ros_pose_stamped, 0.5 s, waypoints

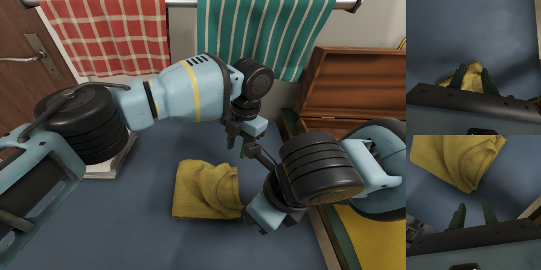R 364 -102 855, 10 13 -99, 72 -69 -1, 36. L 538 -77 858, -10 0 -99, -71 -70 7, 37. Base. Head 3 46. Camera 217 4 1240, 70 4 -72, 5 -100 0
right_pose: {position: {x: 0.3640, y: -0.1019, z: 0.8549}, orientation: {x: -0.918, y: -0.389, z: -0.072, w: 0.039}}
right_gripper: {position: 0.0362}
left_pose: {position: {x: 0.5378, y: -0.0775, z: 0.8576}, orientation: {x: 0.920, y: -0.389, z: -0.047, w: 0.018}}
left_gripper: {position: 0.0369}
base: {forward: 0.0000, left: 0.0000, turn_left: 0.000}
head: {pan: 0.051, tilt: 0.797}

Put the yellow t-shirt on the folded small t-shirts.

right_pose: {position: {x: 0.3579, y: -0.0858, z: 0.8575}, orientation: {x: -0.833, y: -0.548, z: -0.065, w: -0.040}}
right_gripper: {position: 0.0377}
left_pose: {position: {x: 0.5425, y: -0.0674, z: 0.8596}, orientation: {x: 0.834, y: -0.545, z: -0.052, w: 0.069}}
left_gripper: {position: 0.0399}
